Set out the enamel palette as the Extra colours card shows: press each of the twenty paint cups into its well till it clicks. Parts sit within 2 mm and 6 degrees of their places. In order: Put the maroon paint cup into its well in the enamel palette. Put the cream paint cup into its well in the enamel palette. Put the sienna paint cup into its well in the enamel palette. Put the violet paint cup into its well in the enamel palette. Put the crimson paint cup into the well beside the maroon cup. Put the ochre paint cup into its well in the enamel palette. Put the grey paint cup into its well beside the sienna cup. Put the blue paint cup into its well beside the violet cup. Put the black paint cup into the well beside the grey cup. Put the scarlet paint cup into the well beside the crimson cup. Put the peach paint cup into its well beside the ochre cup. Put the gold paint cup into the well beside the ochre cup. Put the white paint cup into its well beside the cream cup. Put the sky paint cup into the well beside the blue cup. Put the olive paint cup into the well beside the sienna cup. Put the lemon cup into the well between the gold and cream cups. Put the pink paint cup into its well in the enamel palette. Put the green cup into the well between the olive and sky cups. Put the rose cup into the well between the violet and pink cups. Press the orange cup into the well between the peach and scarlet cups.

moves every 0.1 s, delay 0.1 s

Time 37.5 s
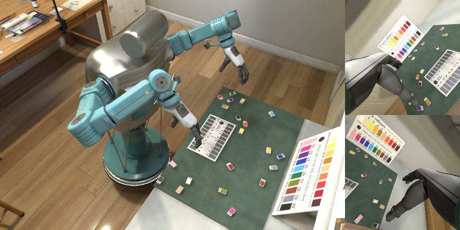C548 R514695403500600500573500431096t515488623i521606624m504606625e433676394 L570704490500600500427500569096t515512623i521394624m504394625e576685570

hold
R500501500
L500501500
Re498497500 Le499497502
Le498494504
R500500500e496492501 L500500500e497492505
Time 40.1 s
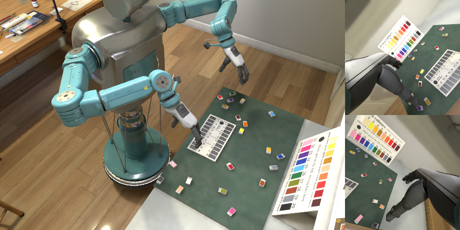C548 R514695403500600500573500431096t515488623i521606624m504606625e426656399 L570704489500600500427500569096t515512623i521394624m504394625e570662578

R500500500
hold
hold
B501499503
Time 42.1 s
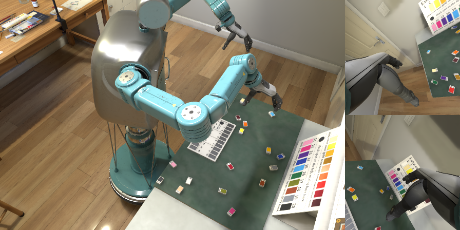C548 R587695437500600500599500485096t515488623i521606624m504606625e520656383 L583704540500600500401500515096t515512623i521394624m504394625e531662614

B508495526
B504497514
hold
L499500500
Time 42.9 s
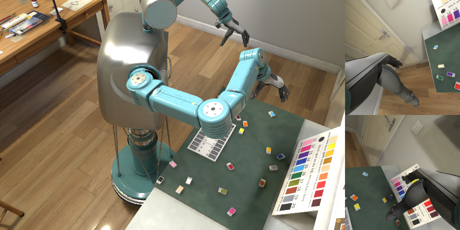C548 R597695447500600500600500496096t515488623i521606624m504606625e533656386 L582704550500600500400500504096t515512623i521394624m504394625e524662616

R499504503500496500500t500502501i500498501m500498500 Lt500498501i500502501m500502500
R498510507500491500500t500507501i500493501m500492500 Lt500493501i500507501m500508500
R497520513500482500500t500511501i500489501m500488500 Lt500489501i500511501m500512500
R495529519500474500500t500512501i500487500m500488500 Lt500488500i500513500m500512500
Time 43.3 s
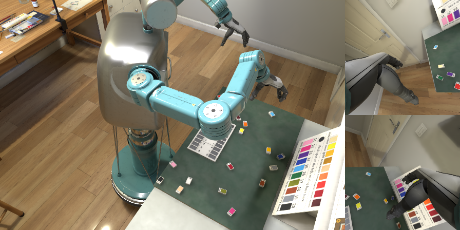C548 R596698449500600500600500505094t515492624i521601625m504602625e533657386 L582704550500600500400500504094t515508624i521399625m504398625e524662616

R494535522500470500500t500512500i500489500m500488500 Lt500488500i500511500m500512500
R494538523500469500500t500512500i500489500m500488500 Lt500488500i500511500m500512500
R494539523501468500500t500511500i500488500m500488500e504518503 Lt500486500i500512500m500512500
R494540524501468500500t500512500i500489500m500488500 Lt500488500i500511500m500512500
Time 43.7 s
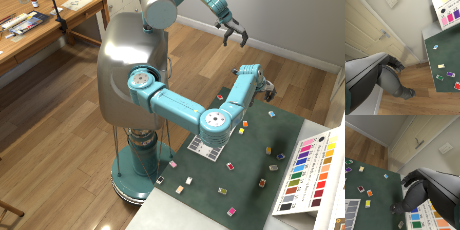C548 R594713458500600499588501547064t515507624i521586626m504586625e534665385 L582704549500600500400500504064t515493624i521414626m504414625e524662616

R494540523501468500500t500509500i500495500m500498500 Lt500491500i500505500m500503500
R494541523500468500500t500499500m500499500 Lt500501500m500501500
R495541523500469499500t500502500i500498500m500497500 Lt500501500i500501500m500501500
R494542524500469499500t501510499i500492499m500494499 Lt501487498i500511499m500507499
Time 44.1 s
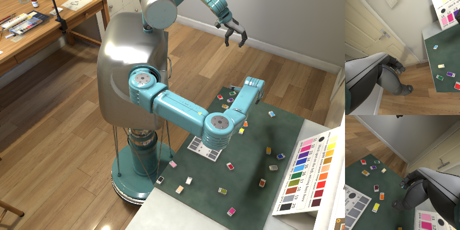C548 R592730468500600500558501582050t515515625i521578625m504580625e537674389 L582704549500600500400500504049t515485624i521422625m504420625e524662616

R494543524500468500500t502526495i499482497m500490498 Lt500499500i500502500m500502500
R494543523500468500500t500501500i500499500m500499500 Lt500491499i500506499m500504499
R494543522501468500500t499493501i500506501 Lt499505500i500496500m500499500
R495540521501471499500 Lt499503500
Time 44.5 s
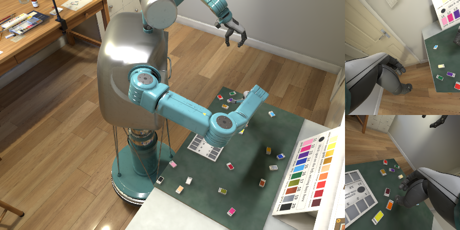C548 R589748478499600500516500599029t516528623i521569625m504573625e542686399 L582704549500600500400500504037t516478624i521427625m504425625e524662616

R496531516500478499500
R497520510499486499500
R499510505500493499500
hold
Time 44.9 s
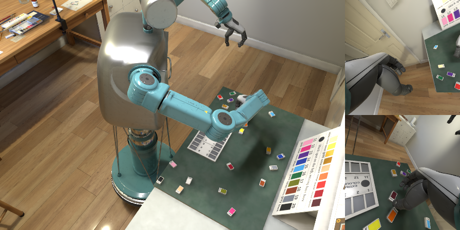C548 R588760484500600500488500599043t515518625i521576626m504576625e544696412 L582704550500600500400500504043t515482624i521424625m504424625e524662616

R500500500500500500500
hold
hold
R500507499
